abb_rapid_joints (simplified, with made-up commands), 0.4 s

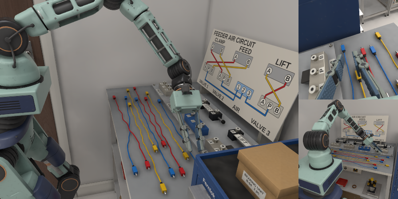R joints -13 64 -26 86 -39 44 -55, 565 -260 69, -6 -76 -64, -100 7 1, 26. Torso joints 400. Base. Camera 272 -794 504, 23 87 -43, 97 -25 2
MoveAbsJ [-12.8,64.3,-26.3,85.6,-39.2,44.1,-55.4], v10, fine, tool0;
g_MoveTo 26.1;
Set_torso [399.9];
Set_base [0.0,0.0,0.0];

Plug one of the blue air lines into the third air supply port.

MoveAbsJ [-15.0,66.5,-28.4,86.1,-42.3,40.8,-52.8], v40, fine, tool0;
Set_base [-0.1,-0.2,0.0];
